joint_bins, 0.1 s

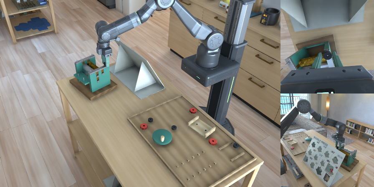R joints 16 56 54 0 70 164, 670 -240 179, 0 0 -100, -1 100 0, 35. Torso joints 491. Base. Camera 1235 1061 1073, -41 -66 -63, -85 53 0

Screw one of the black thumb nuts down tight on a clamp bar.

128 127 130 128 126 84 82 128 128 128 128
